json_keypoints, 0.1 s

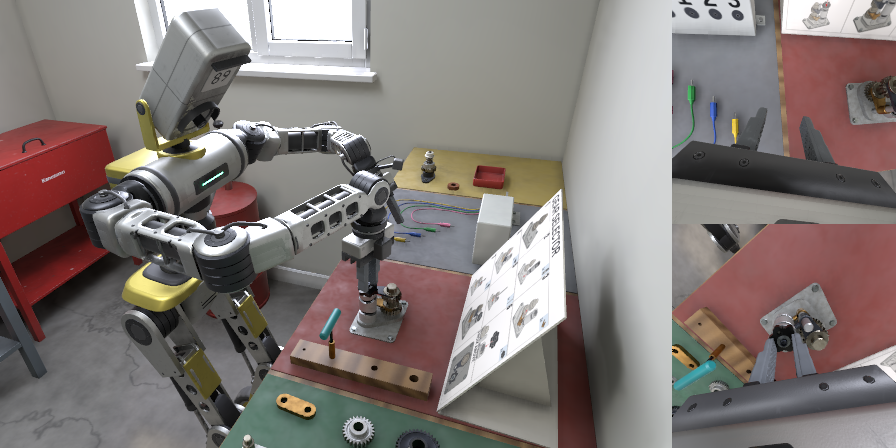R 485 -17 111, 0 0 -100, 30 95 0, 23. L 458 243 105, 53 -12 -84, -22 -98 0, 46. Camera 744 -725 680, -36 79 -50, 91 40 -3
{"right": {"points": [485.8, -16.9, 231.4, 478.9, -37.4, 111.4, 491.6, 3.4, 111.4]}, "left": {"points": [394.4, 257.2, 205.8, 450.8, 210.4, 105.2, 465.1, 275.1, 104.9]}}

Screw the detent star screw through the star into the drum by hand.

{"right": {"points": [485.7, -16.3, 231.2, 489.7, -37.6, 111.3, 480.7, 4.2, 111.2]}, "left": {"points": [394.7, 257.2, 205.7, 451.0, 210.3, 105.1, 465.3, 275.0, 104.8]}}
